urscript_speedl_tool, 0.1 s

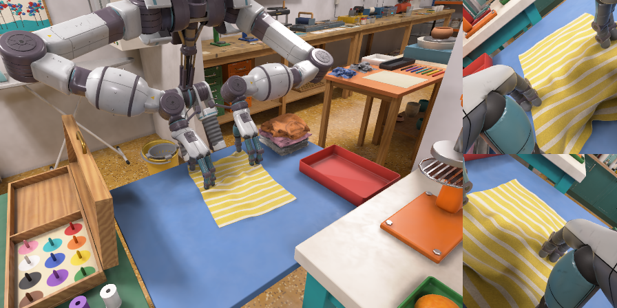R -132 565 815, 1 100 0, 57 -1 -82, 104, tips 21 -4 153, 30 118 155, 6 123 154. L 31 565 936, 1 100 -1, -48 1 88, 89, tips 21 -4 153, 30 -112 155, 6 -114 155. Base. Camera 585, -2 51 86, 100 5 0

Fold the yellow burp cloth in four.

speedl(in_tool([0.001, 0.001, -0.033, 0.00, 0.00, 0.00]), a=5) # right
rq_move(37) # right
set_thumb([0.000, 0.012, 0.002]) # right
set_index([-0.005, -0.011, 0.000]) # right
set_middle([0.000, 0.000, 0.000]) # right
speedl(in_tool([-0.001, -0.003, -0.031, 0.00, 0.00, 0.00]), a=5) # left
rq_move(63) # left
set_thumb([0.000, 0.000, 0.000]) # left
set_index([0.000, 0.000, 0.000]) # left
set_middle([0.000, 0.011, -0.008]) # left
set_base([0.000, 0.000, 0.00])
